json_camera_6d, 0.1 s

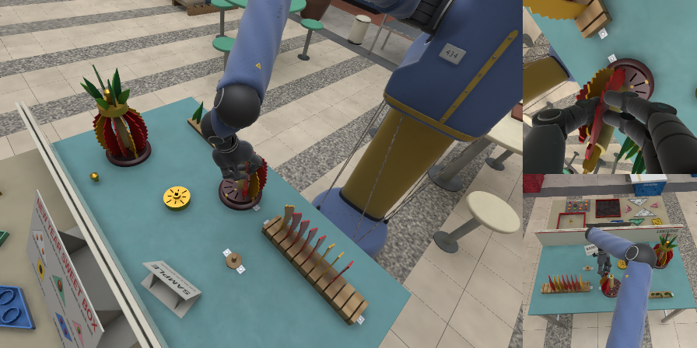R -57 -7 815, 16 38 91, -97 22 8, 0, tips 0 -20 177, 15 0 170, -15 0 170. Base. Camera 813, 13 -64 -76
{"arm": {"position": [-0.057, -0.007, 0.815], "rotation": [0.167, 0.901, -0.401, -0.973, 0.215, 0.078], "gripper": 0.000, "thumb": [0.000, -0.020, 0.177], "index": [0.015, 0.000, 0.170], "middle": [-0.015, 0.000, 0.170]}, "base": [0.000, 0.000, 0.000]}

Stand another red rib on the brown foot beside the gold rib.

{"arm": {"position": [-0.058, -0.006, 0.817], "rotation": [0.173, 0.900, -0.400, -0.972, 0.222, 0.077], "gripper": 0.000, "thumb": [0.000, -0.009, 0.173], "index": [0.015, -0.007, 0.166], "middle": [-0.015, -0.007, 0.165]}, "base": [0.000, 0.000, -0.001]}
